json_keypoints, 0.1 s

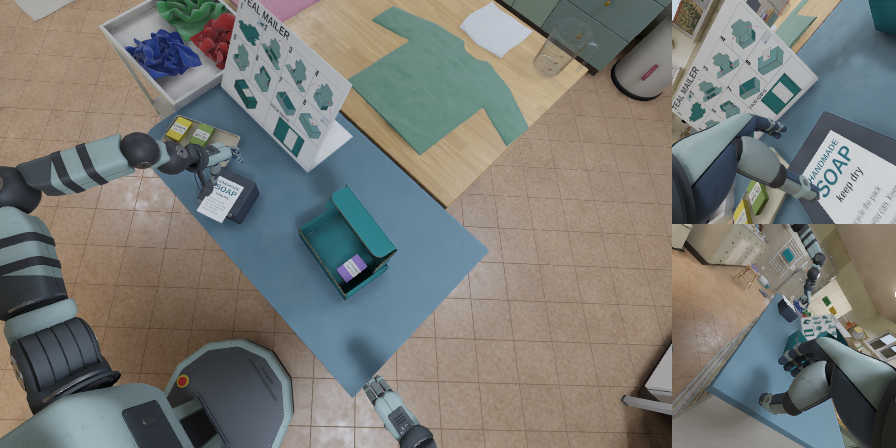R 456 -194 985, 1 24 -97, 7 97 24, 45, tips 13 11 104, 17 69 105, 4 68 105, -10 69 102. L 491 470 964, -1 0 -100, -97 -26 1, 80, tips 13 7 104, 20 -85 105, 5 -85 105, -8 -34 56. Base. Camera 412 -31 1814, 25 23 -94, 79 -61 6
{"right": {"points": [454.6, -223.0, 1101.8, 454.3, -225.6, 977.5, 458.5, -162.7, 993.1], "thumb": [12.5, 11.0, 104.2], "index": [17.4, 68.5, 105.2], "middle": [3.8, 68.4, 105.4], "ring": [-10.4, 68.8, 102.3]}, "left": {"points": [491.6, 470.5, 1084.3, 442.6, 456.9, 964.8, 538.7, 482.9, 963.9], "thumb": [13.0, 6.8, 104.4], "index": [20.2, -85.2, 105.5], "middle": [5.3, -85.4, 105.5], "ring": [-8.1, -34.1, 55.6]}, "base": [0.0, 0.0, 0.000]}

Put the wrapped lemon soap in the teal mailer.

{"right": {"points": [454.8, -222.5, 1101.9, 454.3, -225.1, 977.6, 458.5, -162.3, 993.2], "thumb": [12.5, 10.8, 104.2], "index": [17.4, 68.3, 105.2], "middle": [3.8, 69.0, 105.3], "ring": [-10.4, 68.6, 102.3]}, "left": {"points": [484.2, 531.4, 1077.4, 436.0, 515.5, 957.8, 530.3, 546.4, 956.9], "thumb": [13.3, 6.9, 104.8], "index": [20.1, -85.5, 105.6], "middle": [5.3, -85.9, 105.5], "ring": [-8.1, -34.1, 55.7]}}
